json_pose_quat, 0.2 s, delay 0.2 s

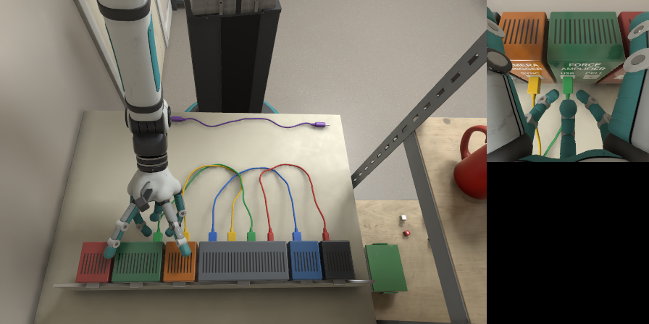R 582 -287 60, 68 -12 -72, -68 -47 -56, 96, tips 0 -125 123, 112 -36 129, 15 16 147, 13 -17 93, -20 -11 147. Base. Camera 768 -174 756, -41 13 -90, 19 98 6
{"arm": {"position": [0.582, -0.287, 0.060], "rotation": [0.140, -0.785, 0.494, -0.347], "gripper": 0.096, "thumb": [0.000, -0.125, 0.123], "index": [0.112, -0.036, 0.129], "middle": [0.015, 0.016, 0.147], "ring": [0.013, -0.017, 0.093], "little": [-0.020, -0.011, 0.147]}, "base": [0.000, 0.000, 0.000]}

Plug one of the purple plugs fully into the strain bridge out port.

{"arm": {"position": [0.580, -0.286, 0.063], "gripper": 0.094, "thumb": [0.000, -0.124, 0.122], "middle": [0.012, 0.016, 0.147], "little": [-0.019, -0.007, 0.146]}}
